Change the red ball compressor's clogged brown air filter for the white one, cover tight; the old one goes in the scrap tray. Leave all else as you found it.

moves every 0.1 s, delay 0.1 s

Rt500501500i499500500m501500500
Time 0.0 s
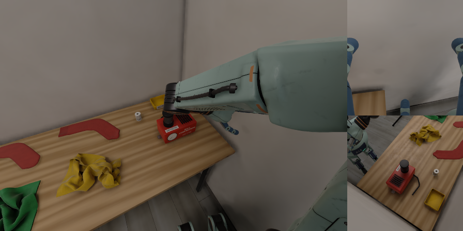C546 R562578326593534513505525403142t500418647i571541647m429541647e544510258

R498501501503501501500t500512500i490494500m510494500
R496501502508503503500
R492502505516507507500t500510499i491495499m509495499
R488504509525511511500t500507499i491495499m509495499
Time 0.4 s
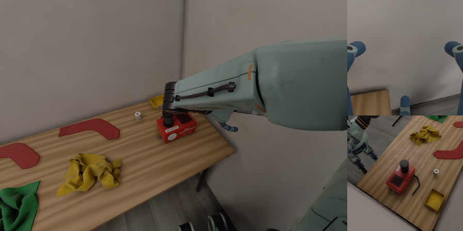C546 R561579327592536513501533406125t500429647i561535647m439535647e544510258

R484505511533515514500t500506500i490495500m510495500
R480506513539520516500t500505500i490494500m510494500
R478506514541523518500t500506500i489494500m511494500
R478506515541525518500t500507500i490494500m510494500
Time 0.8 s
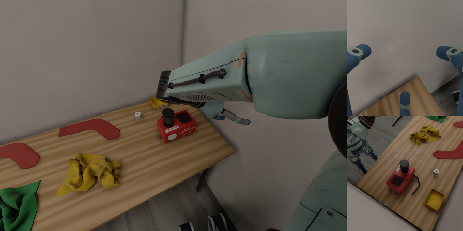C546 R553581332587548512469572438102t500437647i550529647m450529647e542511261

R479506514540528518500t500508500i496497500m504497500
R479507514539530518500t500509500i496497500m504497500
R479507514537531517500t500509500
R479507514536532517500t500500501i495497499m505497499
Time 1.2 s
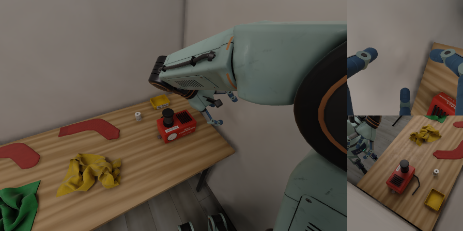C546 R544585338577563510436577507084t500448646i542524647m458524647e540512265

R479507514535534517500t500512499i480489496m520489496
R479506515534536517500t500506499i493497499m507497499
R479507515532537517500t500518497i487492497m513493497
R479507514530538516500t500497500i511506502m489506502
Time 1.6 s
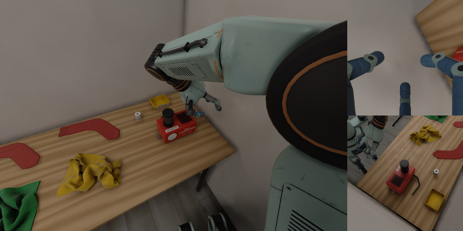C546 R534588345565575509444540573059t500457646i530518645m470518645e537514269

R479507514528540516500
R479507514527541516500
R480507514525542516500
R480507514523543515500
